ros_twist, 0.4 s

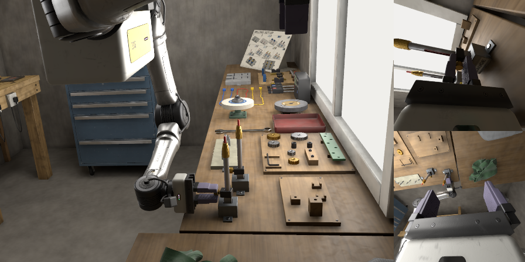R 424 -146 489, 0 0 -100, 0 -100 0, 94. L 242 -14 59, 100 -3 0, 0 -9 -100, 17. Camera 327 -931 555, -12 94 -33, 99 10 -7

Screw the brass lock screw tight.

right_twist: {linear: {x: 0.000, y: 0.001, z: 0.000}, angular: {x: 0.00, y: 0.00, z: 0.00}}
right_gripper: {position: 0.094}
left_twist: {linear: {x: 0.001, y: 0.001, z: -0.001}, angular: {x: -1.49, y: 0.03, z: 0.01}}
left_gripper: {position: 0.032}
